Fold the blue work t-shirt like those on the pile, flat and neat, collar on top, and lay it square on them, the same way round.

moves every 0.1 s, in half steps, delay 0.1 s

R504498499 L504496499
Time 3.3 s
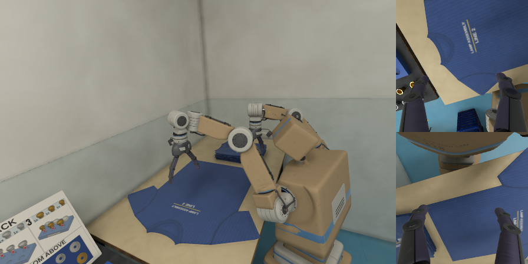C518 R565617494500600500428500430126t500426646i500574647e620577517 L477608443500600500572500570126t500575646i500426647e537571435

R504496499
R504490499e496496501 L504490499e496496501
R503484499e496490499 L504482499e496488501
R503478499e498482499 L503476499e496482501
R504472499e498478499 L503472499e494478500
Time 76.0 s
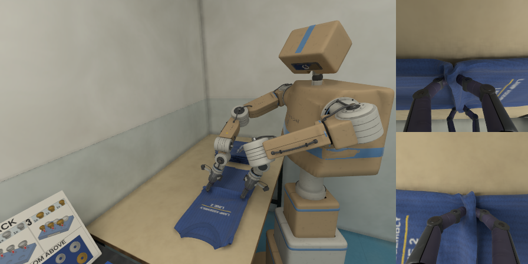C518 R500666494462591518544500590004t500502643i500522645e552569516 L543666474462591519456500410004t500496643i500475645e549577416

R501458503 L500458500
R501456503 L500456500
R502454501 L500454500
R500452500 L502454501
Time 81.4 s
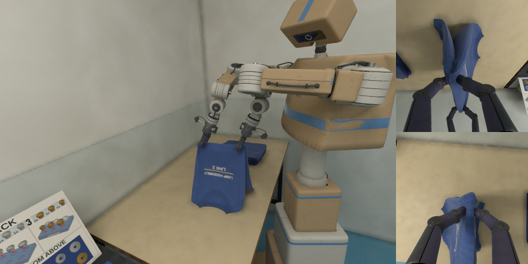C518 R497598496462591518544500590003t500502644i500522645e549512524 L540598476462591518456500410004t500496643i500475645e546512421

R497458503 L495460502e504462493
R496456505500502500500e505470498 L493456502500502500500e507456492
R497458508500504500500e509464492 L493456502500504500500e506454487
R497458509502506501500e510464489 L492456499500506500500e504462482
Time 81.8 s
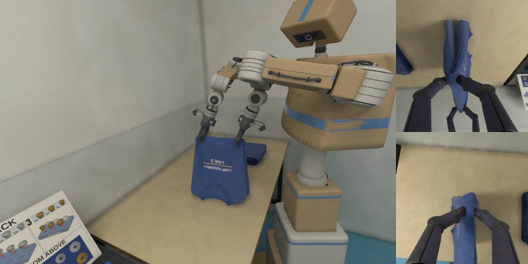C518 R496591497462591518544500590003t500502644i500522645e550506524 L538591477462591518456500410004t500496643i500475645e547505420

R499456510502508501500e510468489 L492458499500508500500e500472477
R498456512500510500500e509474492 L489460496500510500500
R497460514500512500500e506482494 L488460498500510500500
R497464516500512500500e508482490 L486464497500512500500
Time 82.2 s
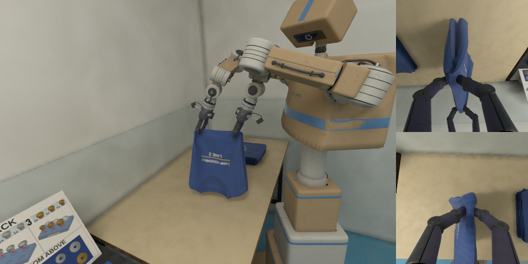C518 R495582500463591521549500587003t500502643i500522645e553499523 L536582477463591521450500413004t500496643i500475645e548498416

R499466516500514500500e509480486 L486466497500514500500
R500470517500516500500t500518489e508486490 L487470495500516500500
R502472520500518500500 L483472494499518502500
R503474522499522502500 L479474493499522502500
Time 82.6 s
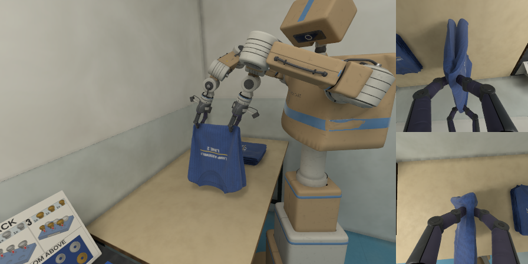C518 R493575504465591524558501581003t500502643i500522645e555494522 L532575476466591524442500419004t500496643i500475645e547494411

R505474523497526503500 L477474492497524503500
R508476526497528503500i500469486e508486496 L475476492496526505500
R510478527497528503500e508486496 L473478493496528505500
R511480525498528506500t500518489e506490496 L473480493496530505500
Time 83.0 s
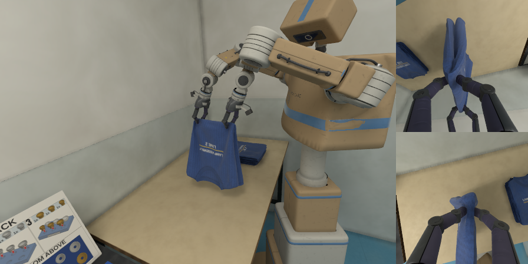C518 R494570510469591529574504567003t500503643i500522645e556490522 L526570475469591529426496433004t500495643i500475645e546492403

R511482523498530506500e508490496 L472482495496530505500
R512486521496530505500e503494497 L472484495496530505500
R512488521496530505500e503496499 L472486495497528508500
R514488520498528506500t500518488e504496495 L472490497497528508500
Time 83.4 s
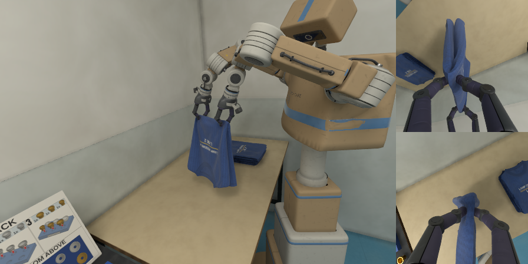C518 R496567515472590532585508551002t500503644i500522645e557488522 L520567474472591532414492449004t500495642i500475645e546491400

R515488518497528508500e505494498 L471490498497528508500
R516490516497528508500e505494498 L473490499497528508500
R516492516497528508500e503494497 L472490501497528509500
R514494513499526508500e503498497 L474492502499524510500
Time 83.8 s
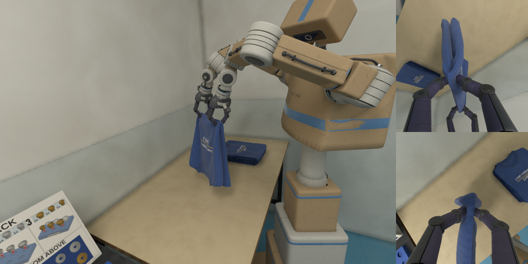C518 R498565519474590536594514532002t500503644i500522645e559486523 L513565474475590536406487468003t500495642i500475645e545491397

R514494513499524508500 L476494502499522510500t500484490
R514494509500520506500 L480496502499522508500
R513494506500520506500e503498491 L482496502499520508500
R513496506500518506500e506494489 L485496501500516506500
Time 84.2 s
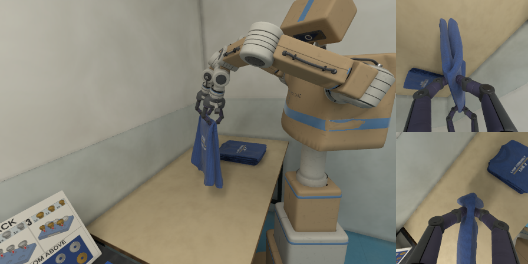C518 R500564521476589539597520515002t500503644i500522645e559485523 L507564475476589539403480486003t500495642i500475645e545492397

R511496504498514506500 L485494501500514506500
R509496503499512504500 L489496502500512506500i500531487
R509496503501510504500 L493496502499510504500
R508498503501508504500 L496496501499508502500
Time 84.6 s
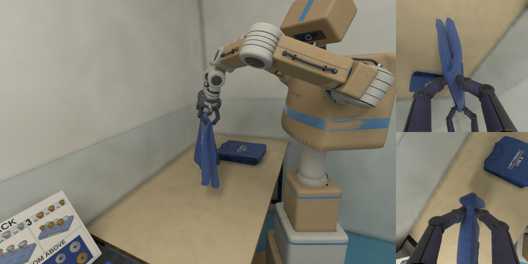C518 R502564523477588541597524503002t500503644i500522645e560483523 L503564475476588542403476496003t500495643i500475645e545492397

R506498502499506502500 L497496501501506503500
L500498500
L503498499499500502500
hold
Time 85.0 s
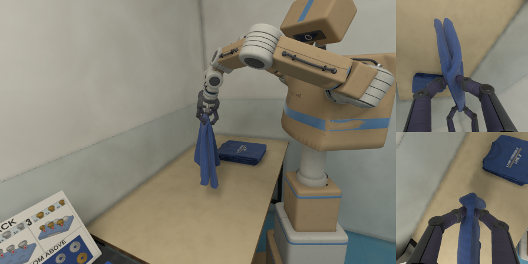C518 R502564523477588542597526499002t500503644i500522645e560483523 L502564476477587543403474501003t500495643i500475645e545493397

hold
hold
R504496499
hold
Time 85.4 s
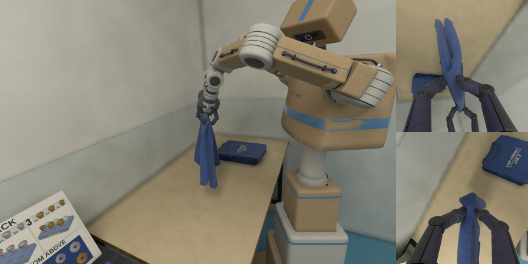C518 R502564523477588542597526499002t500503644i500522645e560483523 L502564476477587542403474501003t500495643i500475645e545492398

L505496498
hold
hold
hold
